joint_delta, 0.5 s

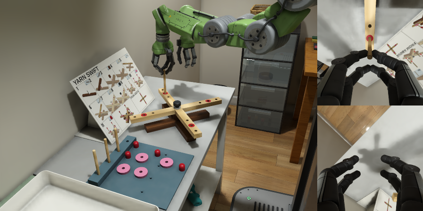R joints 16 8 50 43 45 -126 -107, 557 -334 139, 0 0 -100, -72 70 0, 45, tips 19 -30 147, 18 30 147, -18 30 146, -18 -30 146. L joints -29 32 40 27 39 -113 -74, 599 -94 190, 7 -7 -99, 77 64 1, 5, tips 19 9 146, 18 -11 146, -18 -4 146, -18 7 146. Torso joints 787. Base. Camera 143 1050 703, 34 -80 -49, -93 -36 -5

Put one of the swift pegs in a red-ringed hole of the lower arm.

R500500500500500500500501i500500500m500500500r500499500 L499501484502489520490495t500501500i500501500m500501500r500499500 B500500500
